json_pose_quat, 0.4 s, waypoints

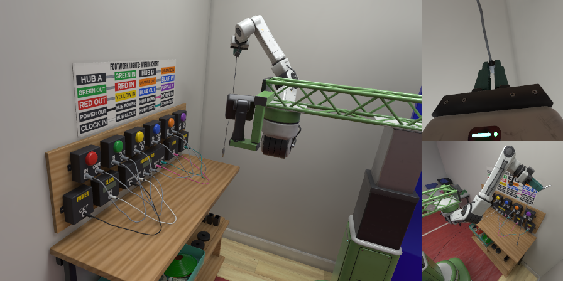R 687 -490 716, 36 -79 -50, 91 41 0, 14. Base. Camera 210 1095 753, 32 -89 -33, -92 -37 9
{"arm": {"position": [0.687, -0.490, 0.716], "rotation": [0.420, 0.471, 0.727, -0.271], "gripper": 0.014}, "base": [0.000, 0.000, 0.000]}

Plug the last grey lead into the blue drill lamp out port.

{"arm": {"gripper": 0.000}}
